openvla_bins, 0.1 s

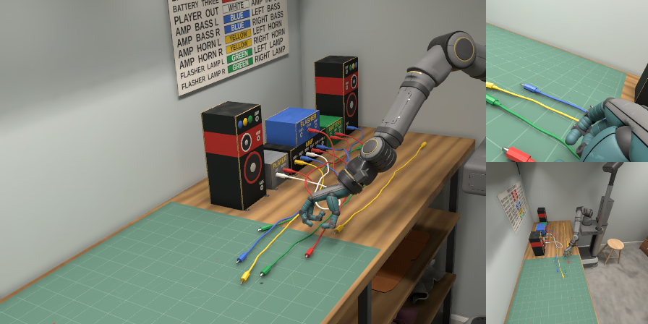R 167 151 1321, -20 97 -12, -88 -12 45, 10, tips 14 23 91, 14 56 91, 5 36 63. Base. Camera 664, -7 -93 -35

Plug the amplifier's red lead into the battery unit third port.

128 128 128 128 128 128 31 128 128 128 128 128 128 128 128 128 128 128 128
